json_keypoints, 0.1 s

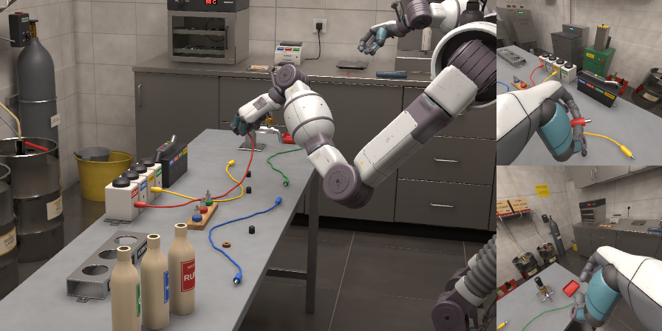R 590 -427 1187, 49 42 -76, 66 -75 1, 14, tips 24 34 133, 26 82 135, 9 54 93. L 816 100 966, 42 -35 -84, -43 -89 15, 3, tips 24 -40 133, 28 -70 135, 9 -56 79. Base. Camera -308 2312 1586, 43 -86 -28, -89 -45 1
{"right": {"points": [531.4, -477.4, 1278.0, 579.0, -414.0, 1186.4, 601.3, -439.2, 1186.7], "thumb": [23.6, 34.1, 133.3], "index": [25.8, 82.1, 135.3], "middle": [8.7, 54.4, 92.8]}, "left": {"points": [764.7, 141.9, 1065.9, 810.8, 90.2, 967.3, 820.5, 110.5, 963.8], "thumb": [23.6, -39.9, 132.8], "index": [28.2, -70.2, 134.6], "middle": [8.7, -55.9, 79.0]}, "base": [0.0, 0.0, 0.000]}

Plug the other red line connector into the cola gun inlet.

{"right": {"points": [531.6, -477.5, 1277.8, 578.9, -413.8, 1186.2, 601.6, -439.4, 1186.5], "index": [25.6, 82.8, 135.4], "middle": [8.8, 54.5, 92.4]}, "left": {"points": [804.0, 167.2, 1062.5, 855.8, 124.1, 962.6, 861.3, 143.0, 959.3], "thumb": [28.6, -61.0, 121.8], "index": [30.8, -51.9, 124.1], "middle": [8.7, -56.0, 79.1]}, "base": [-0.1, 0.2, 0.000]}
